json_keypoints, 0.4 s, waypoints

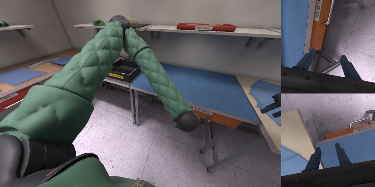R 662 -436 882, 16 12 -98, 2 99 12, 39. L 547 -54 786, 69 -4 -73, -73 1 -69, 69. Base. Camera 137 30 1262, 69 31 -65, 41 -91 -1
{"right": {"points": [642.8, -450.3, 999.6, 661.5, -465.7, 878.5, 662.5, -406.9, 885.6]}, "left": {"points": [464.7, -49.5, 872.7, 514.8, -53.4, 754.9, 579.5, -54.0, 816.2]}, "base": [0.0, 0.0, 0.000]}

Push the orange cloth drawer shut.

{"right": {"points": [642.8, -450.3, 999.8, 661.5, -465.7, 878.6, 662.5, -406.9, 885.8]}, "left": {"points": [456.8, -7.9, 895.3, 500.3, -11.4, 775.0, 568.2, -12.5, 832.6]}}
